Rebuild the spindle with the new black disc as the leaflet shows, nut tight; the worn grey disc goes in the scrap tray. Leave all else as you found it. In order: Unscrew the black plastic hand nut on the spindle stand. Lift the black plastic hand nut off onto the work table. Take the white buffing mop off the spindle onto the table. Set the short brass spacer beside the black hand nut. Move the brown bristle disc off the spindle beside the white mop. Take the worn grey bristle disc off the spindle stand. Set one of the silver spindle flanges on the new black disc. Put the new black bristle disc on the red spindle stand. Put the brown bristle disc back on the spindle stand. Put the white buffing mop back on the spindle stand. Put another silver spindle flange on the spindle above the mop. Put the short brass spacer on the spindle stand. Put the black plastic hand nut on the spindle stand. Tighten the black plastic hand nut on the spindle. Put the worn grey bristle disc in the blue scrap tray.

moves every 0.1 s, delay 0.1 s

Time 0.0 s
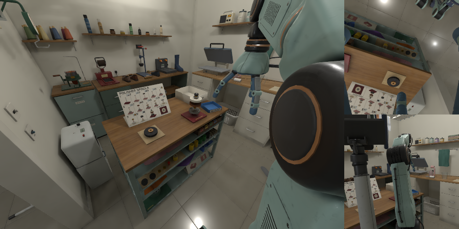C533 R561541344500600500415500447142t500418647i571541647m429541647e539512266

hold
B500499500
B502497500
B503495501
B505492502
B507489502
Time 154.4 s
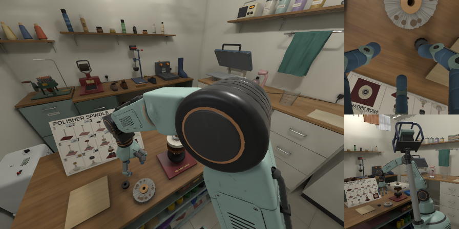C533 R453621329501600500412500453057t500461647i530517647m470517647e517521282

R476538486500480501500t500505500i499500500m501500500
R482529489500485501500t500510498i490494496m510494496
R488519494501491500500t500500501i506503502m494503502
R495509497501495500500t500499501
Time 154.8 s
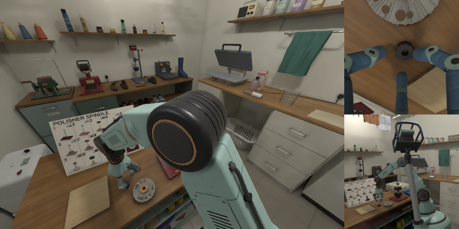C533 R444637323500600500428500431041t500468646i523514645m477514645e507528286

hold
hold
hold
hold
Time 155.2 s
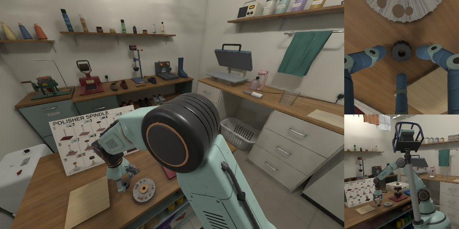C533 R442640322500600501431501427049t500467646i528516646m472516647e505529286

R500509501499501501500
R500517501
R499518501
R500514500t500505500i496498500m504498500
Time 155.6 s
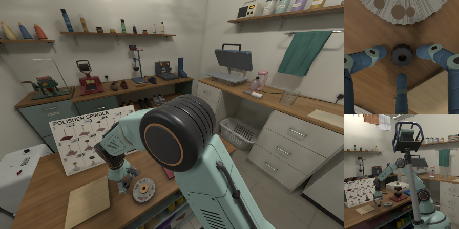C533 R442644322500600500431500428049t500467646i528516646m472516647e504530287

R500508500
R500503500t500505500i496498500m504498500
Rt500505500i496498500m504497500
Rt500505500i496498500m504497500
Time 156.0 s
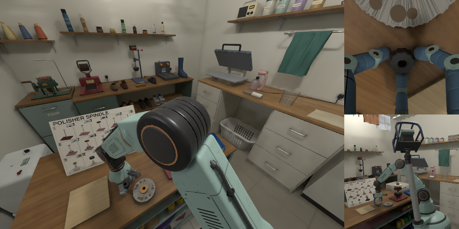C533 R442647322500600500431500428040t500473646i524514646m476514647e502531288

Rt500505500i496498500m504497500
Rt500505500i496497500m504498500
Rt500503499i496497499m504498499
Rt500508496i489493494m512494494
Rt500514493i481489490m519489490
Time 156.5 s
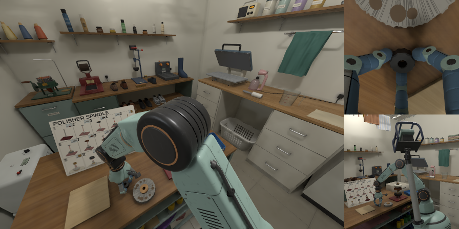C533 R442647322499600500431500428033t500477647i521513647m479512647e502531288

Rt500516493i480488489m520488489
R500498500
R500489500
R500477500
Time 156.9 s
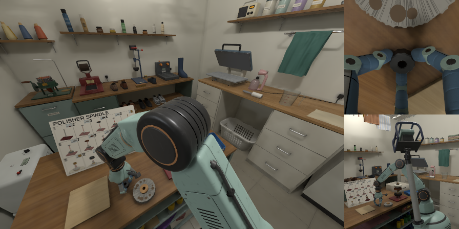C533 R442647322500600500431500428030t500478646i520512646m480511646e503531288

R502466500
R504459502
R511456507499496500500
R519457511499491500500
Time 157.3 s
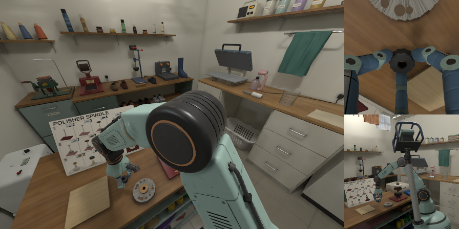C533 R443633323499600500431500428030t500478646i520512646m480511646e508526285

R526457514500489500500
R529459516500488499500
R530460517500487499500
R530460518500487499500
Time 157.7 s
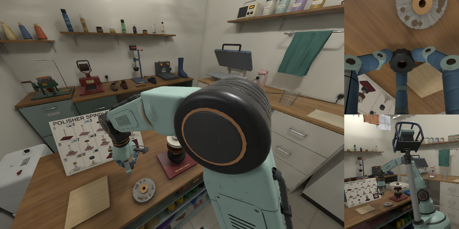C533 R453615329499600500443499418030t500478646i520512646m480511646e519520281

R530459517500488499500
R530460517500488499500
R531461518500487500500
R532464519500487500500
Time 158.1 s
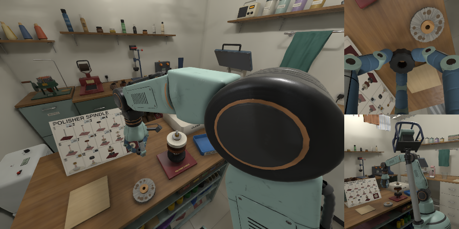C533 R467597336499600500459499409030t500478646i520512646m480511646e528516277

R536469521500487499500
R541476523500487499500i480490489
R544486524500487499500
R545493526500487499500
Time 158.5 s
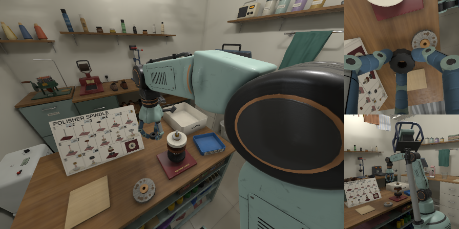C533 R482583345499600499478499402030t500478646i520512646m480511646e533515275

R544500525500488499500
R541505523500489499500
R530507517501491500500
R519508511501494500500
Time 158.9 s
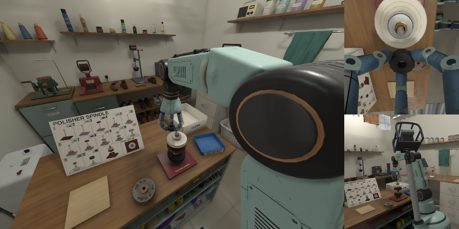C533 R502582356500600499496499400030t500478646i520512646m480511646e535515276

R509505505
hold
hold
hold
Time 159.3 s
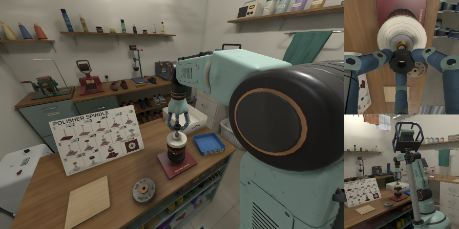C533 R507584359499600499502499400030t500478646i520512646m480511646e535515277

R500506499501500499500t500515493i481489490
R500511499
R499511499
R499510500
